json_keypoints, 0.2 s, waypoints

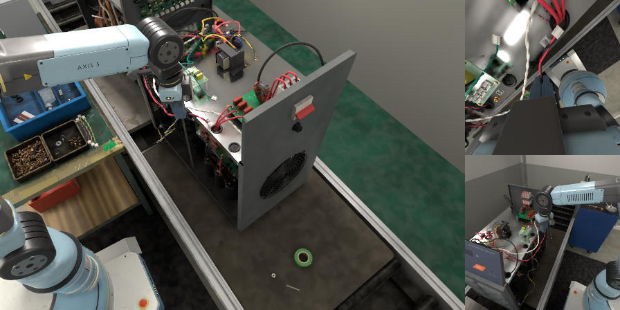R 676 41 510, 5 -3 -100, -48 -88 1, 5. Camera 514 -516 1184, 27 46 -84, 86 -51 -1
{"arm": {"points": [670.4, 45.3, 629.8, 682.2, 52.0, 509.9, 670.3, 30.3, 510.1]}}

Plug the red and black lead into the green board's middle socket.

{"arm": {"points": [657.1, 56.6, 642.6, 668.5, 63.2, 522.7, 656.8, 41.9, 522.9]}}
